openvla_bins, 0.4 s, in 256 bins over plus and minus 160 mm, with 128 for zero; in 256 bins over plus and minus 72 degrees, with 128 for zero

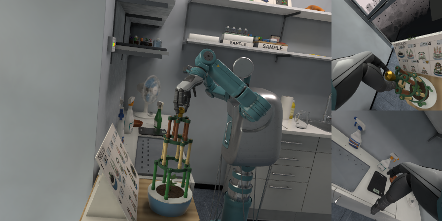R 152 -116 1939, -12 97 20, -99 -14 6, 96, tips 15 -12 123, 21 106 124, 4 106 125. L 59 -3 1037, -12 97 21, 58 -10 81, 22, tips 15 -21 124, 15 -72 126, 6 -43 70. Base. Camera 607, 12 -97 -20

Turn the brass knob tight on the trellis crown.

128 128 128 128 128 128 255 128 128 128 128 128 128 128 128 128 128 128 129 135 67 115 58 128 128 128 128 128 128 128 128 129 128 128 128
